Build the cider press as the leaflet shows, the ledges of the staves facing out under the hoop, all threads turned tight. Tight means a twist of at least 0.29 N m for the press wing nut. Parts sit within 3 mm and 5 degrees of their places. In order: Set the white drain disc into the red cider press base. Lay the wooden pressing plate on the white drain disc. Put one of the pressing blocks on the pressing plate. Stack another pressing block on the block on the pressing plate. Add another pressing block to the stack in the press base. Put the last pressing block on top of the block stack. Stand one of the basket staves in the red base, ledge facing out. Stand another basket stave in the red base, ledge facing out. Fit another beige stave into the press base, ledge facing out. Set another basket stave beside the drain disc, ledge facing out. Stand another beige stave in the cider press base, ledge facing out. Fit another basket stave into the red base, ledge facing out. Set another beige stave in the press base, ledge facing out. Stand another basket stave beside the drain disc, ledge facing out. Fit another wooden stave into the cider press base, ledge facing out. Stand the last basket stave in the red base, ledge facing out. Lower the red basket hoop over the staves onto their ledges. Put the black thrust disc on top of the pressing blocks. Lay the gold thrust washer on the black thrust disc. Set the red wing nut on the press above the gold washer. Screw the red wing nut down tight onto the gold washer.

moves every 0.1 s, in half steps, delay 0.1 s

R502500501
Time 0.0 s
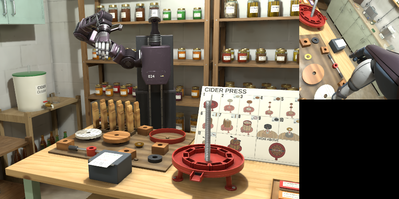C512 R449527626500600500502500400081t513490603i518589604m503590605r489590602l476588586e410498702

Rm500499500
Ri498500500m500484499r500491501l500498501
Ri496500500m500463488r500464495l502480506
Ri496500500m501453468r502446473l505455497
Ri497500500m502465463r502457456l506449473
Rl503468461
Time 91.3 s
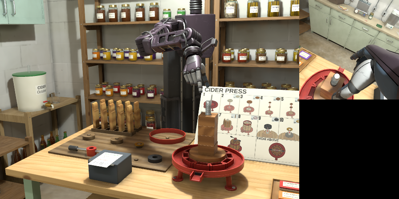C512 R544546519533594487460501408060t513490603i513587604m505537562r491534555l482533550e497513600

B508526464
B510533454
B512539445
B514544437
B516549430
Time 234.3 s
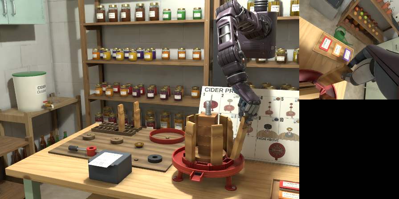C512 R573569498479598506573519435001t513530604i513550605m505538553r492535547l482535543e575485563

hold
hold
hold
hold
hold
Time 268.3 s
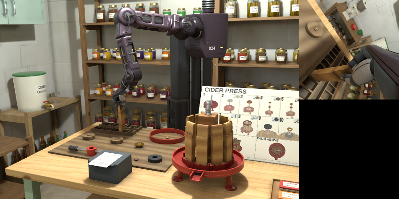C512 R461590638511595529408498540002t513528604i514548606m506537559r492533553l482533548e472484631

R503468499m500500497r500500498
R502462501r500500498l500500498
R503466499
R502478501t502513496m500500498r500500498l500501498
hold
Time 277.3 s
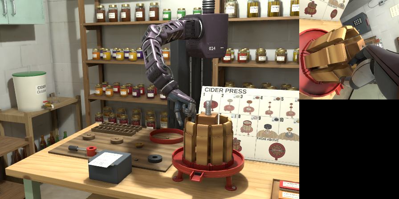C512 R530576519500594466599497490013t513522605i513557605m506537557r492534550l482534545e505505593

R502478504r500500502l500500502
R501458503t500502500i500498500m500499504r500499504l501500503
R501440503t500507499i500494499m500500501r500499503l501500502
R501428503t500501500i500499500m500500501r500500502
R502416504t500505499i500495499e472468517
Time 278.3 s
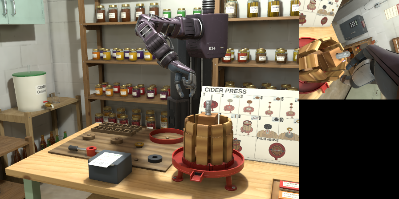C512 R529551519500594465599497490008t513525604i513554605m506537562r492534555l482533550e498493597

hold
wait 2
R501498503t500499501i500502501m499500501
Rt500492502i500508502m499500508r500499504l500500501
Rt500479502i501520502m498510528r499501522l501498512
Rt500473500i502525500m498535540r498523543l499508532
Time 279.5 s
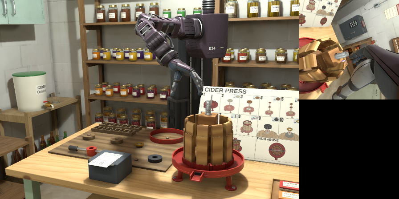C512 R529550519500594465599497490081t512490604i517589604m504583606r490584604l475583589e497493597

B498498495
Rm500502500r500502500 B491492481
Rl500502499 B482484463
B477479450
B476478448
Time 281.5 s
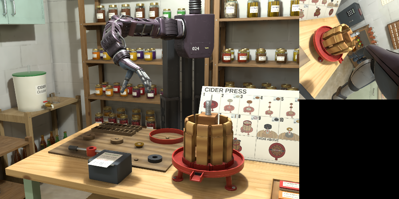C512 R485550536494594466596496473081t512490603i518588605m503589605r490589602l477587586e467493618

R511552579506496487500t500511501i500489500m500489500r500489500
R512564599507494486500i500490500m500488500r500489500l501489503
R513570609508492484500t500503499i500488500m500488500r500489500l500487501
R514572610511492483500t500503498i500489500m500488500r500489500l500488500
R516574611511492483500t500507499i500488500m500488500r500488500
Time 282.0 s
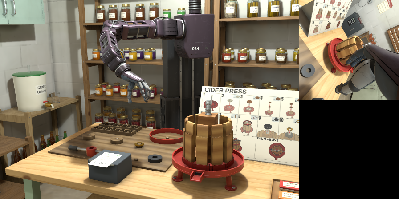C512 R488565557506596471597487478051t512504605i517565606m503568605r490569602l477567593e457498631

R516574611511492483500t500510500i500494500m500488500r500488500l500491499
R516574611509492482500t500512500i500494500m500494500r500494500l500495500
R513574611509494482500t500512500i500496500m500495500r500494500l500495500
R513574609511494483500t500511500l500497500
R514576610511492483500t500502499i500496499m500497499
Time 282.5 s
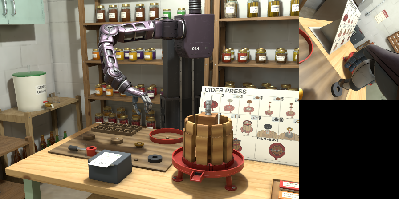C512 R492584585521596480595475482024t512519605i517555606m503555606r490556603l477558592e452502642

R515576608511492483500t501506499i500495499m500497499
R515576608511492483500t500501500i500499500m500499500e512530486
R515574605508492484500t500506499i500498499m500499499e513542484
R514576600508492484500t500501500i500503500m500501500e517554485
R510570576507496490500e521558478
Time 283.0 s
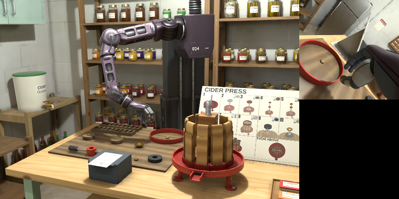C512 R495603612536593490592463485014t513525604i517551605m503552604r490554603l477556592e453508641

R508560550504498493500m500501501
R505538522t500500501
hold
R502500501502498501500
hold
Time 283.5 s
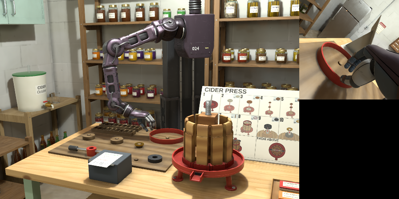C512 R497613621541591493590459486016t513525605i517554605m503554605r490554603l477556592e457518637

hold
R502500501
R502498501t500506500i500496501m500495500r500494500l500495500
R502496501
R502494501t500506500i500495500m500494500r500494499l500495500
Rt500506500i500493500m500494500r500494499l500495500
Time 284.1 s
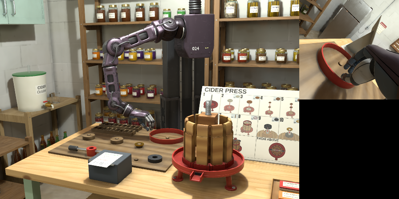C512 R497613621540591494590459486008t513530605i517551606m503549605r490549603l477552592e457518637

Rt500506500i500493500m500494500r500494500l500495500
Ri500493499m500495499l500495500
Rt500506498i500495498l500496500
Rt501509497i500494498m500497499
hold
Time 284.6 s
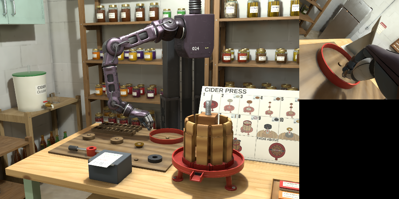C512 R497612621540591494590459486000t513536605i518544606m503543605r490542602l477545592e457517637

R501500498t500505499i499496499m500499500
R502500497t500504499i499496499
Rt500503499
hold
Rt501503499i500497499
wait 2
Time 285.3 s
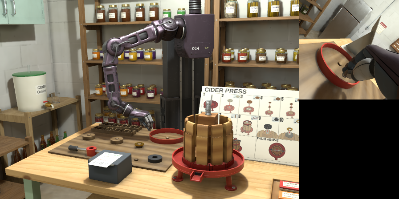C512 R497612621540591494590459486000t512536605i518543606m503542605r490542602l477544592e457518637

Ri500499500
Rt511507498i501513503m500503502r500501500
Rt530517491i503543500m498528506r498511504l497505501
Rt538529479i506564486m499562499r495545502l490522501
Rt529536469i503562473m501571485r496567487l489542493
Rt510535466i501539474m502556476r498560479l491546484
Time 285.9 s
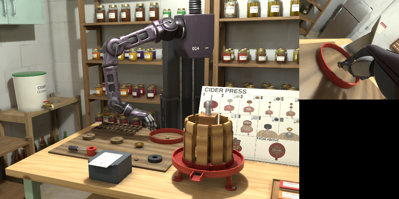C512 R497612621540591494590459486014t541550597i521582606m501571612r487558607l473551593e457518637

Ri500516485r500535479l498535481
Rt494511490i500507492m501510491l499516488
Rt495500501i497494506m500494504r500502498l502506494
Rt495488508i492467521m500457517r501481512l502493505
Rt489476510i492439523m500422500r504438511l507466513
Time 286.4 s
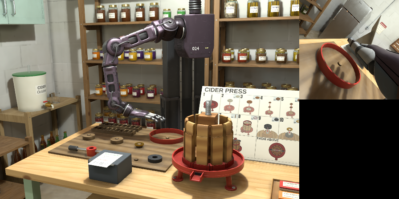C512 R497612621540591494590459486024t550584565i522618585m503624590r485618585l465599575e457518637

Rt480466505i496437513m502425473r506420481l513439496
Rt475465496i500454501m503455462r505440458l513444471
Rt481476495r503476461
Rt489487496i500491498m500497491
Ri500496499m500499495r500500494l503500494
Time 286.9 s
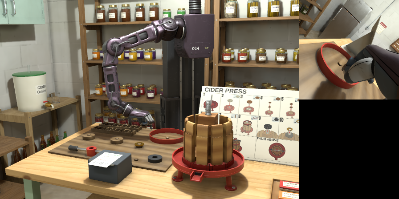C512 R497612621540591494590459486000t524543570i514545606m505537569r491534561l478532559e457518637

R503494495m500500496l501500496
R511478479500504500500t499499499i500497499m500500496l501500496
R520458455499506502500t499499499
R533446428501508503500t499499499
R540440406501510503500t499499499
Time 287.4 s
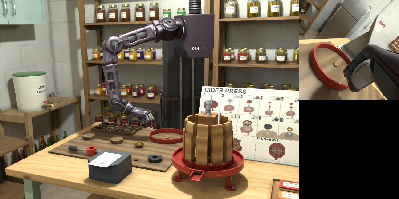C512 R498610618540591493590459485000t519538568i514541605m505536563r492534555l481532551e456515638

R544436395501510503500
R544436395501510503500
R544438395501512503500
R546438396501512503500
R546438396501512503500
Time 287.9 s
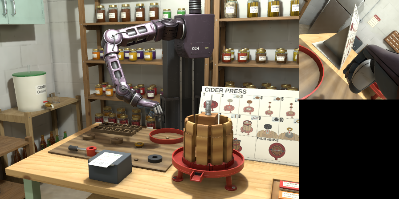C512 R508593591537592490589462476000t518537567i514540605m505536562r492534555l481532550e456509635

R544438395501512503500e527484451
R544438395501512503500
R544438395501512503500
R546438396501512503500
R545438398499512502500
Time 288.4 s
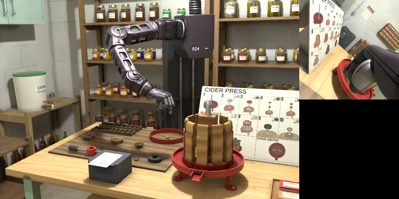C512 R519578565534593488587464467000t518537567i514540605m505536562r492534555l481532550e463505623

R544440395499512502500
R547446392501512503500
R548462390501512503500
R547480395499512504500
R535508420499510502500
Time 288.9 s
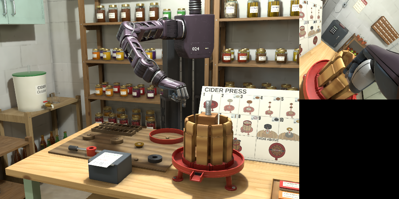C512 R530565538531594486584466458000t518537567i514540605m505536562r492534555l481532550e480501608

R524522449499506502500
R510520478
hold
R501502503
hold
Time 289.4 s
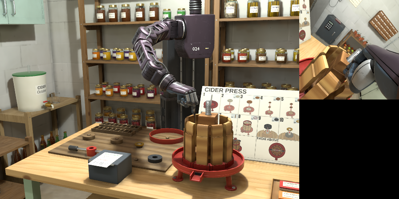C512 R535567525529595485583467455000t518537567i514540605m505536562r492534555l481532550e494507600

hold
hold
R501498506
hold
hold
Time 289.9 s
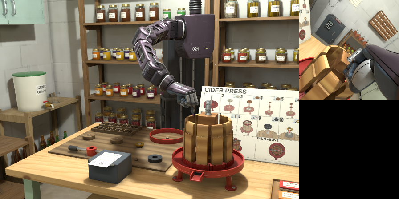C512 R535568525529595484583467454000t518537567i514540605m505536562r492534555l481532550e494507600

hold
R502500504
R502510504
R502522504
R501530503
R501526503
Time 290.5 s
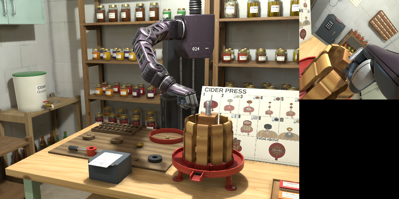C512 R535570526529595484583467455000t518537567i514540605m505536562r492534555l481532550e494508600

R499516504
R498506506
hold
hold
hold
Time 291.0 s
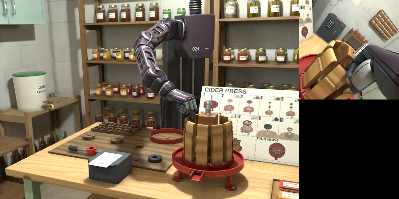C512 R535574526529594484583467455000t518537567i514540605m505536562r492534555l481532550e495512601

R504480501
R508460498
R506436499
R503422502
R502422504
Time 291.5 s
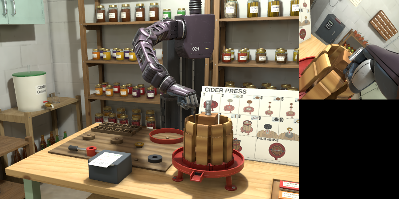C512 R536567525529595484583467454000t518537567i514540605m505536562r492534555l481532550e494507600

R502434504
R501460503
hold
hold
hold
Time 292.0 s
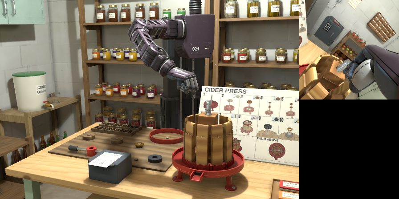C512 R535554525529595484583467454000t518537567i514540605m505536562r492534555l481532550e490498601

Rt500500502i500503501m500500501
Rt499498515i499515503m500501510r500499504l500500501
Rt497484532i500531503m499510527r499502522l501498512
Rt496464534i502539500m498535539r498524543l499509533
Rt496456521i503536497m499546532r498548542l495537539
Rt498468506i503523496m500538515r499548524l494553524
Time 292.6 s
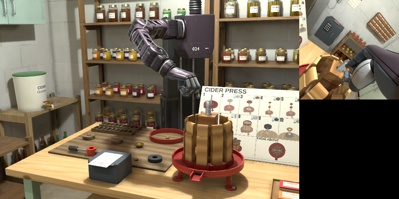C512 R535555525529595484583467454020t515524598i514565608m504546591r491535580l482530565e490498601

Rt499484498i502512497m500524502r500534505l496545503
Rt499494498m500511499r500517498l500520496
Rl500509496
Rl500505497
Rt500499500
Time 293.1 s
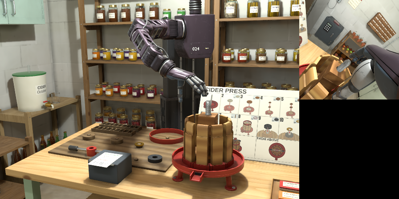C512 R536555525529595484583467455081t513490603i517589604m504589605r490589603l477584588e490498601

R500502512t500514501i500491501m500490500r500491500l500491504
R491514532500498500500t500517501i500488501m500488500r500488500l500489505
R478530560498494499500i500487501m500488500r500489500l500488503
R465544587499492497500t500511500i500489500m500488500r500489500l500488501
R459554602499490497500t500514500i500489500m500488500r500489500l500489500e424514551
